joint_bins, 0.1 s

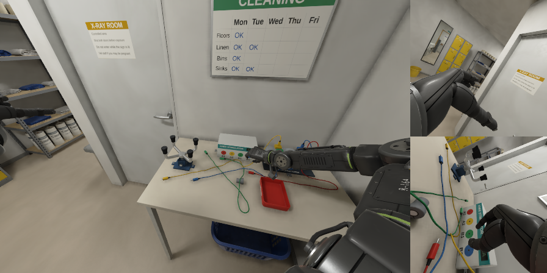R joints -9 100 -28 100 106 9 -43, 497 -510 109, 48 -29 -83, 81 50 30, 14, tips 13 21 104, 13 58 105, 5 37 63, -8 34 55, -18 33 50. L joints 121 55 -101 125 24 -75 161, 579 174 494, 86 -48 -18, -51 -83 -23, 81, tips 13 10 103, 18 -89 104, 3 -89 105, -11 -90 102, -24 -88 86. Torso joints 774. Base. Head -28 33. Camera 132 -43 604, 74 -39 -55, -47 -88 0

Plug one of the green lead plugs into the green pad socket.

135 108 135 127 48 111 209 45 128 128 128 128 128 128 128 128 128 128 128 128 128 128 128 128 128 128 128 128 128 128 255 128 128 128 128 128 128 128 128 128 128 128 128 128 128 128 128 128 128 128 128 128
